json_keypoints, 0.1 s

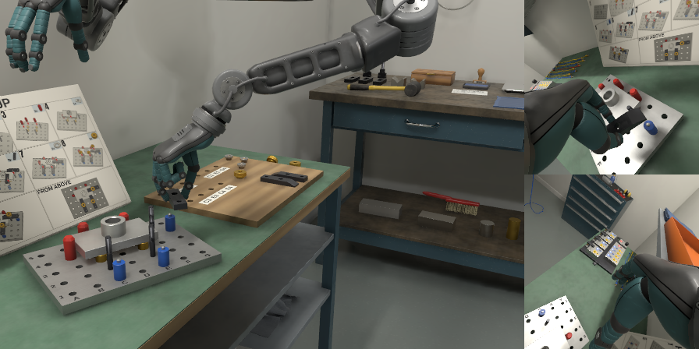R 634 -47 370, 0 0 -100, 100 0 0, 96, tips 15 -12 123, 21 106 124, 4 106 125, -13 107 122. L 493 66 113, 0 -1 -100, -66 75 -1, 9, tips 17 -30 124, 16 -64 125, 6 -45 63, -10 -43 56. Base. Camera 1303 565 471, -88 -35 -32, -38 93 1
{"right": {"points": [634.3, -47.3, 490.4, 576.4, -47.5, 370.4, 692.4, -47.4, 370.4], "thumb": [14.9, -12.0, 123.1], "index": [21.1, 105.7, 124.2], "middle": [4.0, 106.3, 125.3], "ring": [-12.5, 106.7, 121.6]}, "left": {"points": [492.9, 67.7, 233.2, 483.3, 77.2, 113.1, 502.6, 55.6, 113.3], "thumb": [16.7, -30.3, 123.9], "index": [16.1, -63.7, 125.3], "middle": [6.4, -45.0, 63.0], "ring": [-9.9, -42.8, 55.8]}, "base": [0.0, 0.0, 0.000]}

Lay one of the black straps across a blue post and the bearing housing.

{"right": {"points": [634.4, -47.6, 490.5, 576.4, -47.7, 370.5, 692.4, -47.6, 370.5]}, "left": {"points": [545.7, 53.2, 237.9, 539.0, 59.2, 117.8, 554.0, 45.9, 118.0], "thumb": [20.4, -59.9, 111.1], "index": [20.4, -35.2, 112.3], "middle": [6.5, -44.3, 63.6]}}
